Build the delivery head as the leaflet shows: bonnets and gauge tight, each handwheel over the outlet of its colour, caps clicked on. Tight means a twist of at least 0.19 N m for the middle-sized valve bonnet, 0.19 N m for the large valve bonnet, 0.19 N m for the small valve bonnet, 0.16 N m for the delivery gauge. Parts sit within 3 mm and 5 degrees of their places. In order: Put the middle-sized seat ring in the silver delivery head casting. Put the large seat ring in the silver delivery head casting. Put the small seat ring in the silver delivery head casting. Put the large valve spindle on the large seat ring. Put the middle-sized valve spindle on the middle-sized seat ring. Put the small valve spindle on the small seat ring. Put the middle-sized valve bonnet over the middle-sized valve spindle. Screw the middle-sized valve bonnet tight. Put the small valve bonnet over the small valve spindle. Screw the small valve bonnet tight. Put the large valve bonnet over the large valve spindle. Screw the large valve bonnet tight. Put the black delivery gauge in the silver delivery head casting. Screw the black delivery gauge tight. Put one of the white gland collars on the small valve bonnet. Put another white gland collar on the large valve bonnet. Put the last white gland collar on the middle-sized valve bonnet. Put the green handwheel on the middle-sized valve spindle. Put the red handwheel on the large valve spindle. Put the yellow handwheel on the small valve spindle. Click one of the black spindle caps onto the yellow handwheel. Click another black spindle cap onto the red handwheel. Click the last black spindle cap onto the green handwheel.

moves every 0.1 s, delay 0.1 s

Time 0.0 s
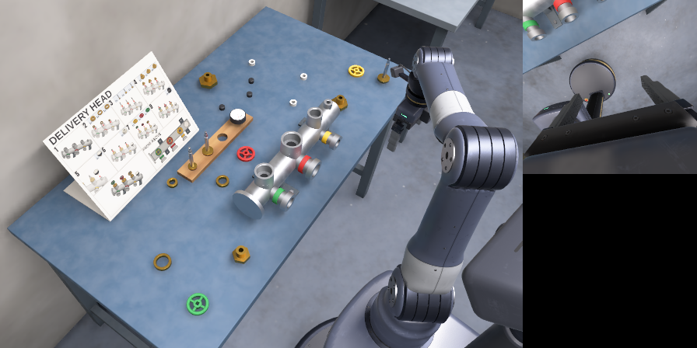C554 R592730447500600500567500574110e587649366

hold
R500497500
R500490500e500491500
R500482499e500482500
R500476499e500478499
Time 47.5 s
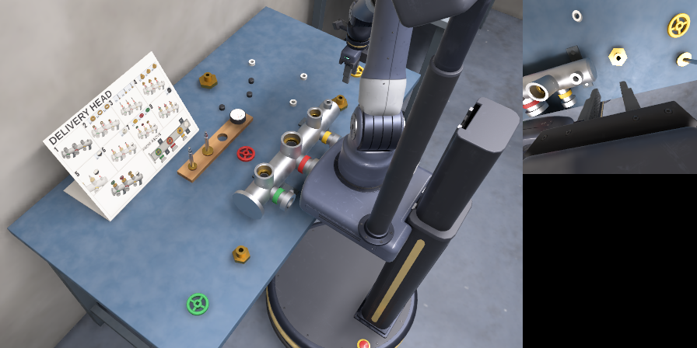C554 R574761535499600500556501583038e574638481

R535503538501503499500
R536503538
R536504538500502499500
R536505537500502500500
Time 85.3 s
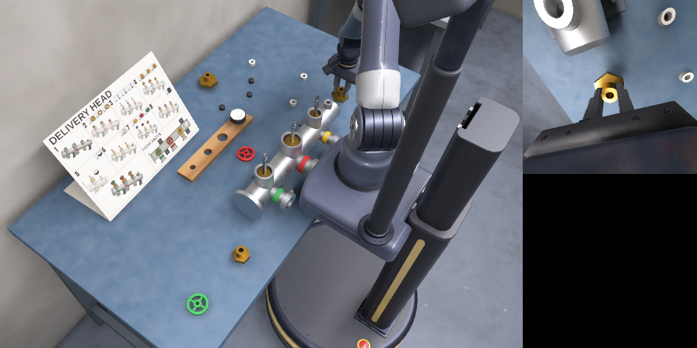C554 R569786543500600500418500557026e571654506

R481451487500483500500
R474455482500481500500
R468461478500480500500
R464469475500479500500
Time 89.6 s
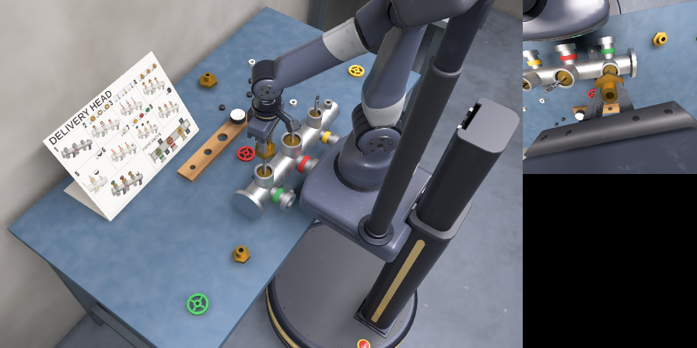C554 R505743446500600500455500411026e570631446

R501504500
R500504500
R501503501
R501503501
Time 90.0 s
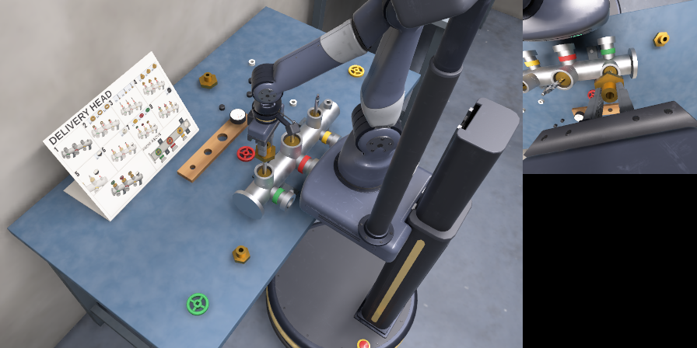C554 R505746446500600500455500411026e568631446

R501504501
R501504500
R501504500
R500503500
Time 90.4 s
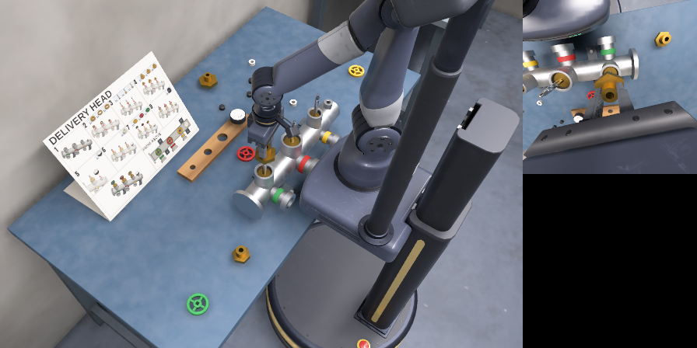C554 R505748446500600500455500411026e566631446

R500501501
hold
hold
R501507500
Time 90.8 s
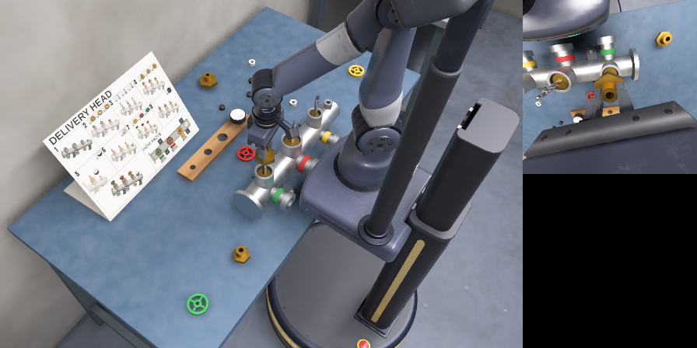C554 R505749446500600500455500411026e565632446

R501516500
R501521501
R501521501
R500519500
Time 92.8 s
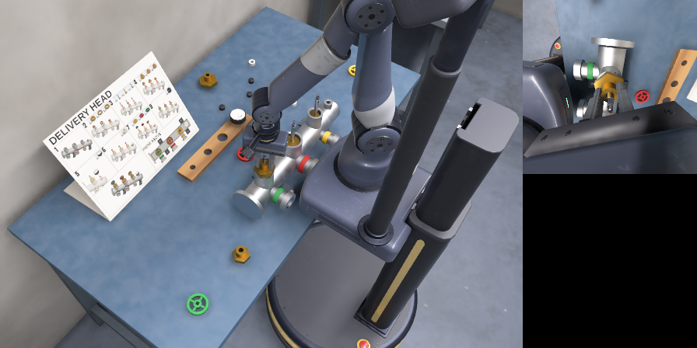C554 R504763446500600500405500532026e551634446

R502498500500552500500
R502498500500552500500
R502498500500552500500
R502498500500552500500
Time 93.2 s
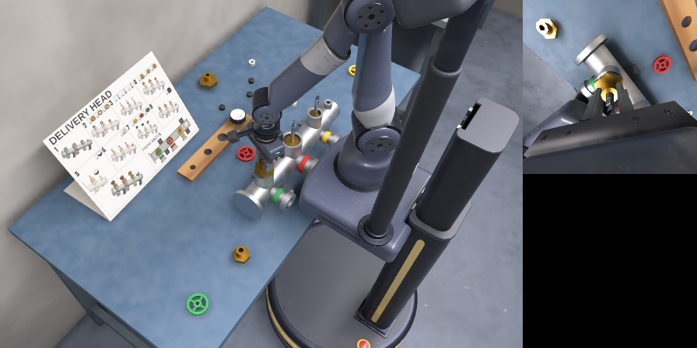C554 R504763446500600500456500590026e551634446

R502498500500553500500
R502498499500553500500
R502498499500553500500
R502498499500552500500
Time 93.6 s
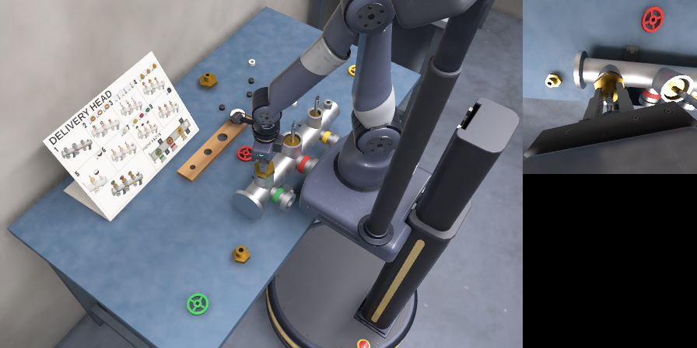C554 R504763446500600500541500591026e551634446

R501498499500552500500
R501498500500552500500
R501498500500552500500
R501498500500553500500
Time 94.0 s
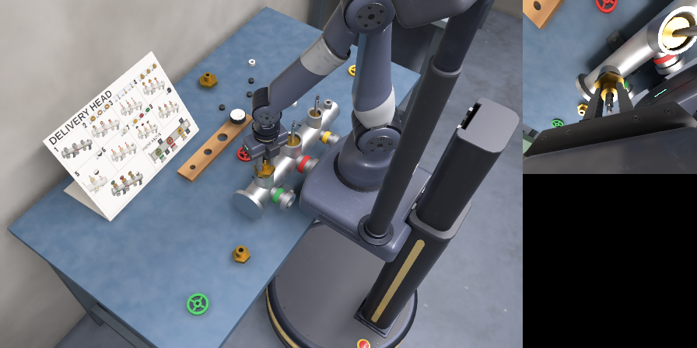C554 R504764446500600500589500545026e551634446

R501498500500552500500
R501498500500552500500
R501498500500551500500
R501498500500552500500
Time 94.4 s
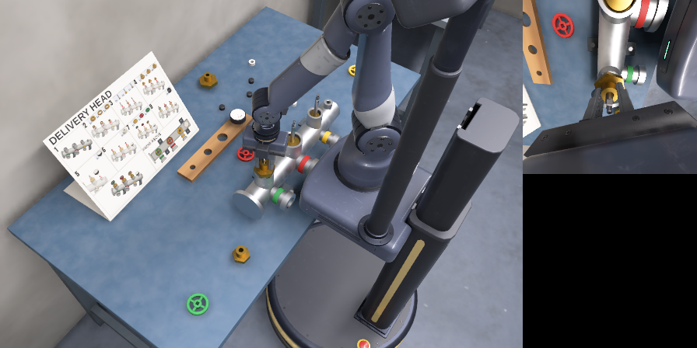C554 R504764446500600500595500468026e551634446

R501498500500550500500
R501498500500541500500
R501498500500530500500
R501498500500517500500
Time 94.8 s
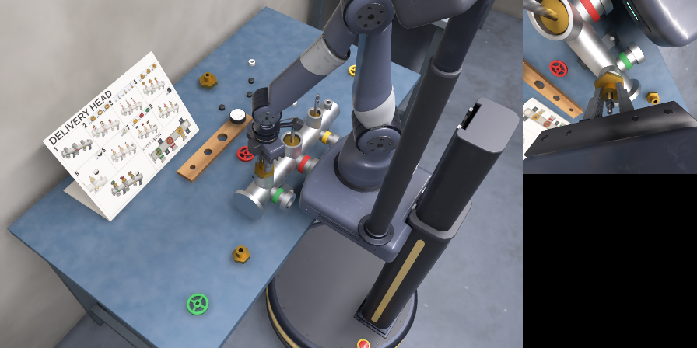C554 R504764446500600500551500414026e551634446

hold
hold
R501499500500500500514
R501499500500500500509
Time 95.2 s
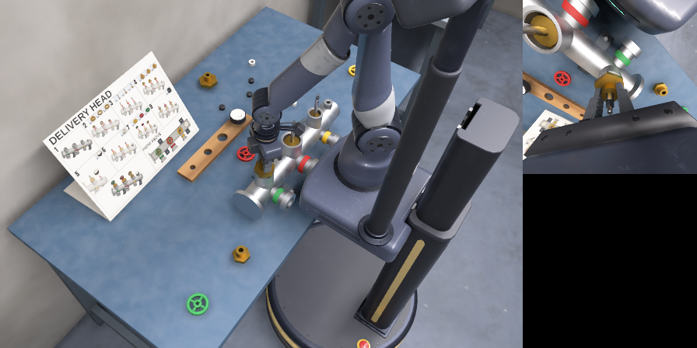C554 R504764446500600500537500407026e551634446

hold
hold
R501500501500498500500
R501499501500492500500
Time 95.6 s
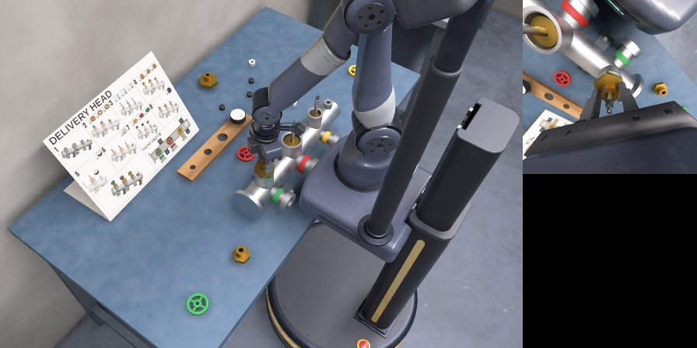C554 R504763446500600500537500407035e551634446

R501498500500483500500
R501498500500468500500
R501499500500454500500
R501500501500449500500
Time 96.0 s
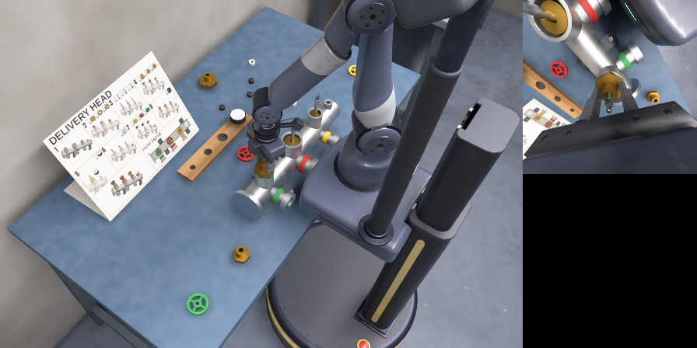C554 R505763446500600500561500421035e551634446

R500500501500448500500
R500500500500448500500
R501499500500447499500
R501499501500448499500
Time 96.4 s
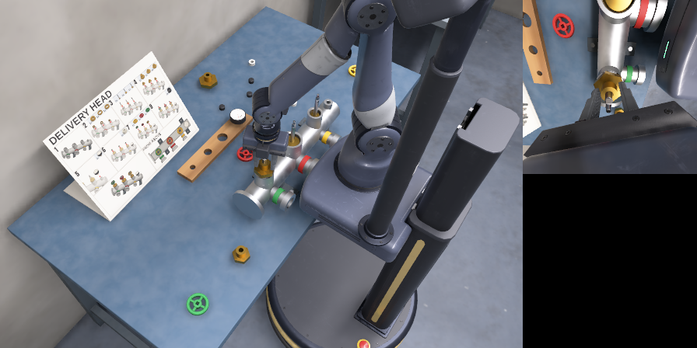C554 R504763446500600500599500487035e551634446

R500500501499447500500
R500500500499448500500
R501500500500447500500
R501499501500448500500
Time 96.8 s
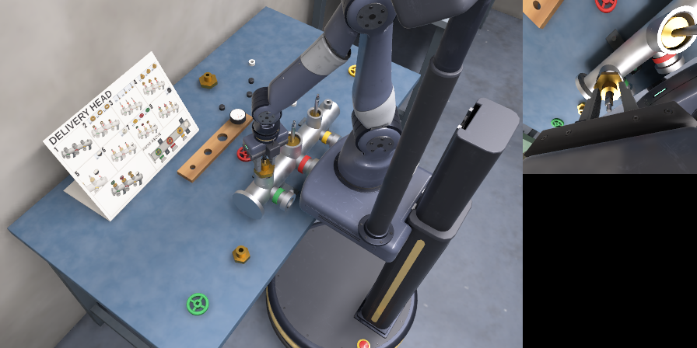C554 R505763446500600500579500561035e551634446

R501499501500448500500
R500500501500447500500
R501500500500447500500
R501500500500448500500
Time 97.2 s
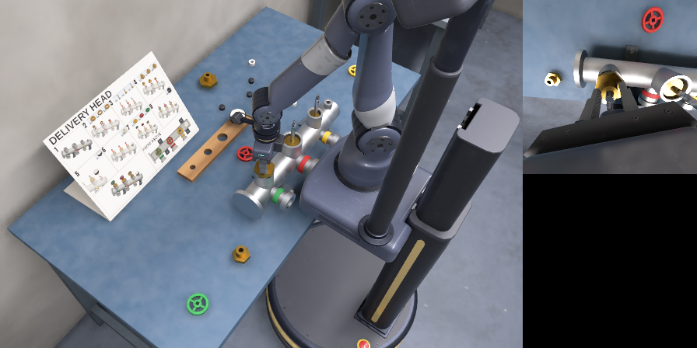C554 R505763446500600500511500599035e551634446

R501499500500448500500
R500499501500447500500
R500500501500448500500
R501500501500448499500
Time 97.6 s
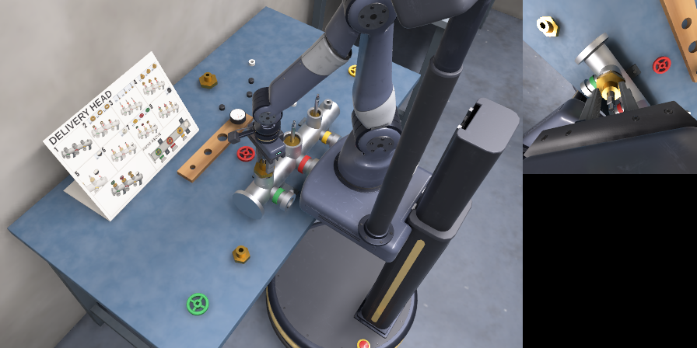C554 R505763446500600500437500578035e552634446

R501500500500447499500
R500500500500447500500
R500500501499447500500
R501499501499447500500
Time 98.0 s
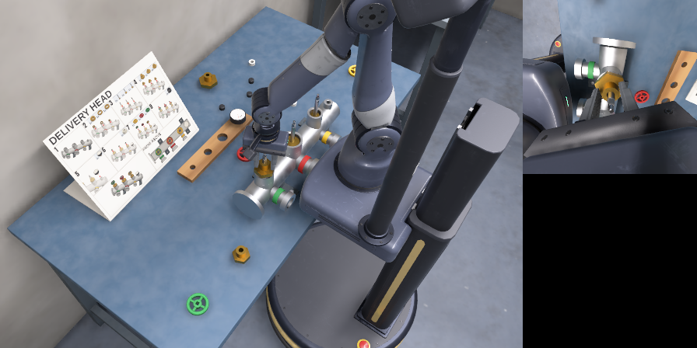C554 R504763446500600500401500510035e551634446

R501499501500447500500
R501500500500447500500
R501500500500450500500
R500499501500458500500
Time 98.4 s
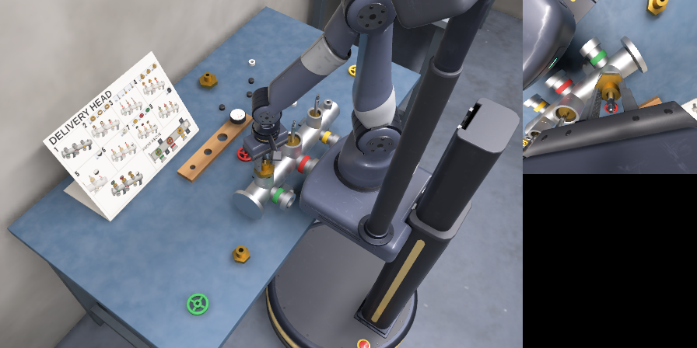C554 R505763446500600500423500436035e551634446

R500499501500470500500
R501500500500484500500
R501500500
hold
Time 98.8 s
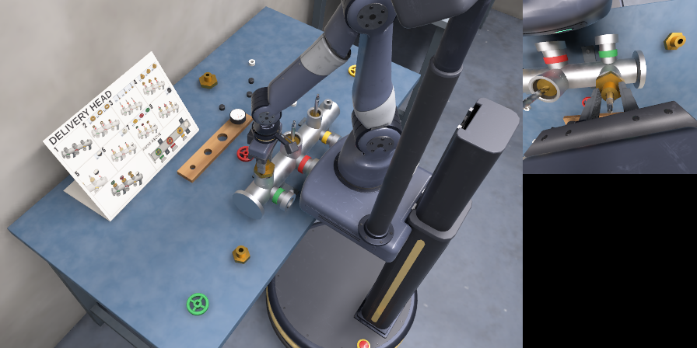C554 R505763446500600500460501408035e551634446

R500500501499500500465
hold
hold
R501499500
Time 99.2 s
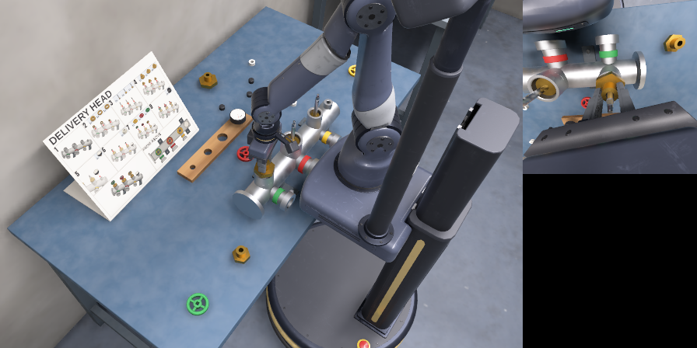C554 R505763446500600500461500408026e551634446

R501499500500502501500
R501499500500508501500
R501499500500517500500
R501499500500532500500
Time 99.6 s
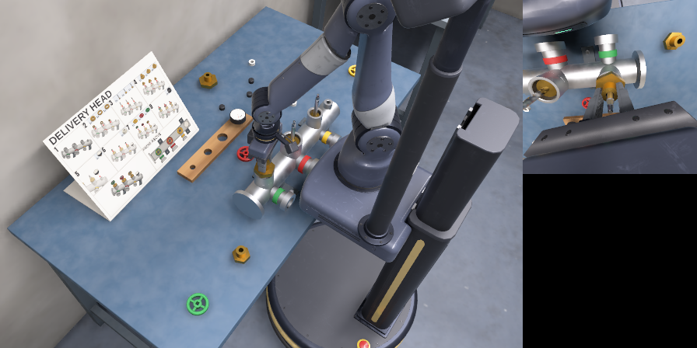C554 R505763446500600500456500410026e551634446

R501499500501546500500
R501499500501551500500
R501499500501552500500
R501499501501553500500
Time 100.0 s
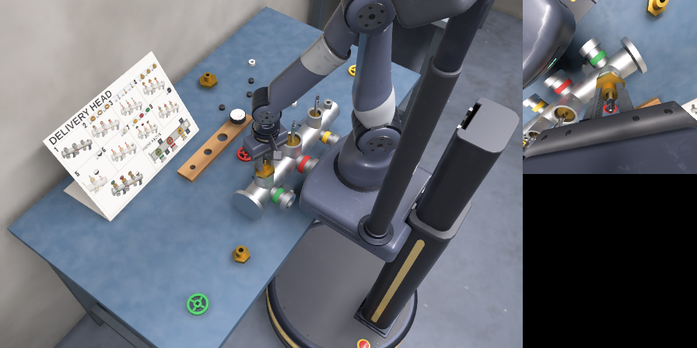C554 R504763446500600499413500451026e551634446

R501499501501552500500
R501499501501552500500
R502499501501553500500
R502499501501553500500
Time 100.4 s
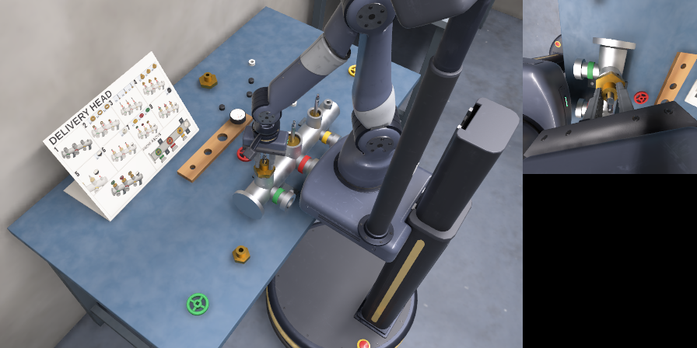C554 R504763446500600499404500528026e551634446

R502499500501553500500
R502499500501552499500
R502499500500552499500
R502499500500552500500
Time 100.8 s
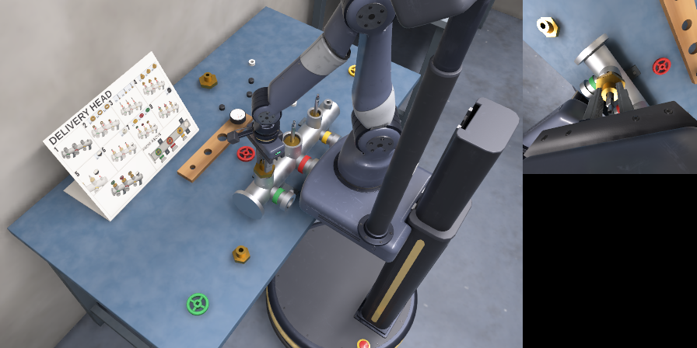C554 R504763446500600500462500592026e551634446

R502499500500553500500
R502499500500553500500
R502499500500553500500
R502499500500552500500
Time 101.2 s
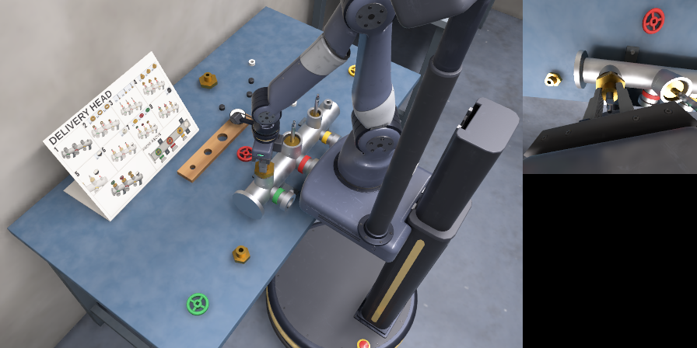C554 R504763446500600500530500595026e551634446

R502499499500553500500
R502499499500552500500
R502499499500553500500
R502499499500554500500
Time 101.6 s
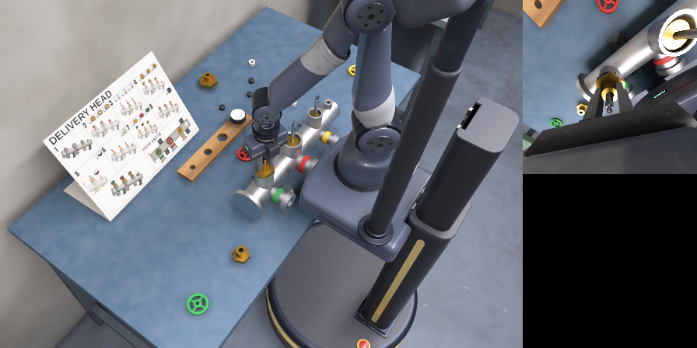C554 R504763446500600500589500546026e551634446

R502499499500552500500
R502499499500552500500
R502499499500553500500
R501499499500553500500
